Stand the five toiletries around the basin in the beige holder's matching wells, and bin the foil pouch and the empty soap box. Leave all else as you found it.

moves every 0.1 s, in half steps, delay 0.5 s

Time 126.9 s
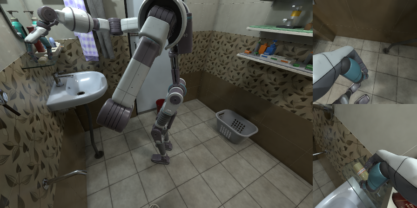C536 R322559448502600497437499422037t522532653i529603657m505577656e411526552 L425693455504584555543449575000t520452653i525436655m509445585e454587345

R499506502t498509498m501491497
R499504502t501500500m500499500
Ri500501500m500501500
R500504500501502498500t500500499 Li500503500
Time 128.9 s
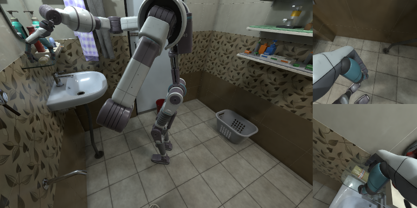C536 R323559447502600497409500458074t521516653i530621654m506601654e411523553 L425693455504584555543449575000t520453653i525436655m509445585e454587345

Ri500493500
Rt500502500i500490500m500498500
R499498502t500503500i500489500m500496500 Li500502500
R499494502i500489500
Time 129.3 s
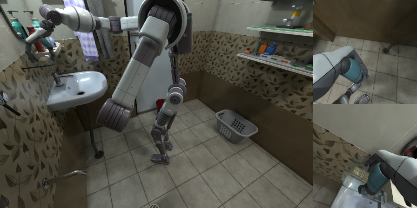C536 R323559447501600496408500462073t521516653i530617654m506601654e411523553 L425693455504584555543449575000t520453653i525436655m509445585e454587345

R500494500t500502500i500498500m500499500
Rt501512499i500494500m500497500
Rt500499500i500498500m500500501
Rt500500501m500499500
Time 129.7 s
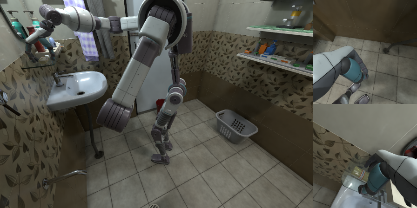C536 R323559447501600496408500462067t521516653i530608654m506600654e411523553 L425693455504584555543449575000t520452653i526436655m509445585e454587345

Rt499495501i500499500m500501500
Rt500498500
Rt500501500m500498500
R500500500t500505500i500495500m500495500
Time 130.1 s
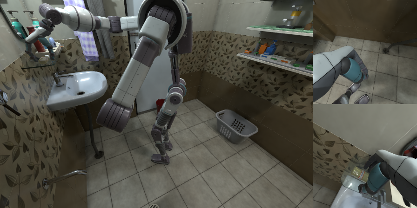C536 R323558447501600496408500461054t522524653i529599654m506596654e411522553 L425693455504584555543449575000t520453653i526436655m509445585e454587345

R500498500
Rt500505500i500495500m500495500
Rt500504500i500495500m500495500
Rt500504500i500495500m500495500
Rt500504500i500495500m500495500
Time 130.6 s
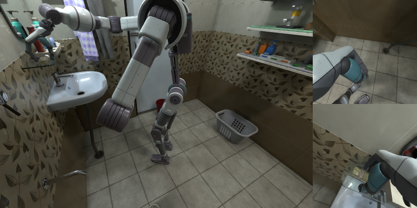C536 R323558447501600496408500461056t521520653i529598655m506596654e411522553 L425693455504584555543449575000t520453653i526436655m509445585e454587345

Rt500504500i500495500m500495500
Rt500505500i500495500m500495500
Rt500505500i501495500m500495500
Rt500501500i501495500m500499500
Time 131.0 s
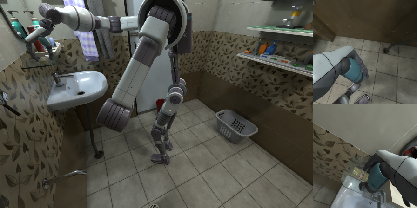C536 R323558447501600496408500461043t522526653i529591655m506589654e411522553 L425693455504584555543449575000t520453653i526436655m509445585e454587345

Rt500502499i500499500
Rt500511498i500495499m500497499
Rt501520495i499490497m500494498
Rt502525493i500486496m500492497
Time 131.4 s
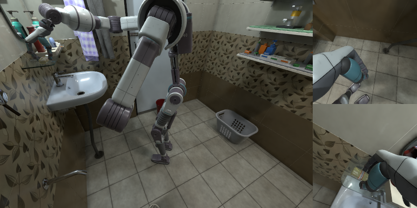C536 R323558447501600496408500461033t522531654i529584655m506583654e411522553 L425693455504584555543449575000t520453653i526436655m509445585e454587345

Rt502523493
Ri500485496m500490497
hold
hold
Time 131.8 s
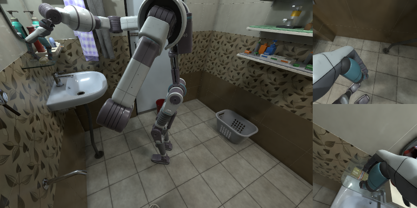C536 R323558447501600496408500461030t522532653i530583655m506583655e411522553 L425693455504584555543449575000t520453653i526436655m509445585e454587345

hold
hold
hold
R502498501
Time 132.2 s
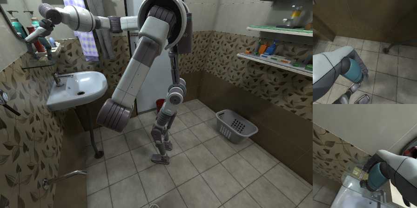C536 R323558447501600496408500461028t522534653i530583655m506582654e411522553 L425693455504584555543449575000t520453653i526436655m509445585e454587345

hold
hold
hold
R500472500
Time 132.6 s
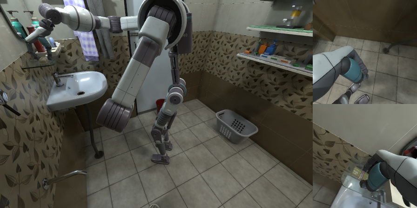C536 R323558447501600496408500461028t522533653i530582655m505582654e411522553 L425693455504584555543449575000t520453653i526436655m509445585e454587345

R501444503500496500500e497466501
R505436509498484505500e503468519
R510452516496474509500
R512470523495468511500
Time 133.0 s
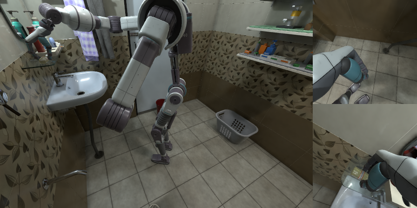C536 R323558447501600496408500461028t522533653i530582655m505582654e411522553 L425693455504584555543449575000t520453653i526436655m509445585e454587345

R512480523494464513500
R510488522493464515500
R511490520493464515500
R511490518495464515500
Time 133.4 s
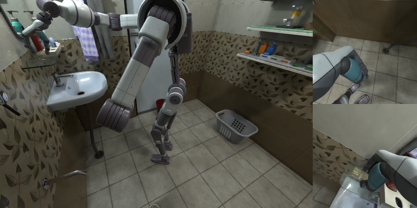C536 R324547448499600496411497454028t522533653i530582655m505582654e412517557 L425693455504584555543449575000t520453653i526436655m509445585e454587345

R511488518494466517500
R511490518494468517500
R509492519494468517500
R508492517495468520500e514524526
